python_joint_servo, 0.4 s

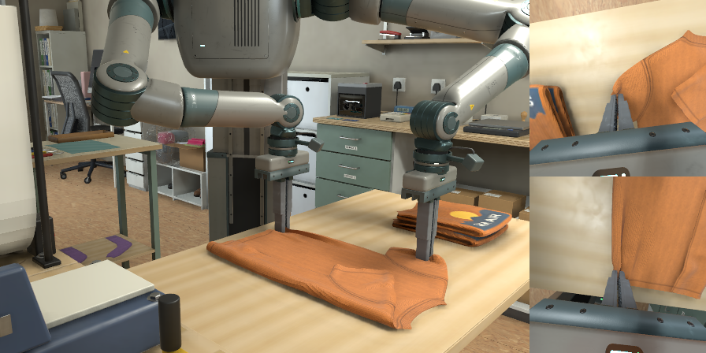R joints 60 -9 -111 108 -124 86 -112, 266 152 14, 0 0 -100, 83 -56 0, 4. L joints 46 76 -86 119 60 -62 105, 375 448 15, -1 0 -100, 82 -57 -1, 4. Torso joints 842. Base. Camera 1364 300 388, -96 -16 -23, -17 99 0
right.servo_j([1.045, -0.153, -1.940, 1.888, -2.156, 1.495, -1.952])
right.gripper.move(0.004)
left.servo_j([0.808, 1.335, -1.508, 2.076, 1.044, -1.088, 1.837])
left.gripper.move(0.004)
torso.move(0.842)
base.move(0.000, 0.000, 0.000)

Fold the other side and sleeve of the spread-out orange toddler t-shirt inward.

right.servo_j([1.052, -0.129, -1.917, 1.906, -2.137, 1.479, -1.960])
right.gripper.move(0.002)
left.servo_j([0.835, 1.340, -1.493, 2.102, 1.076, -1.144, 1.836])
left.gripper.move(0.002)
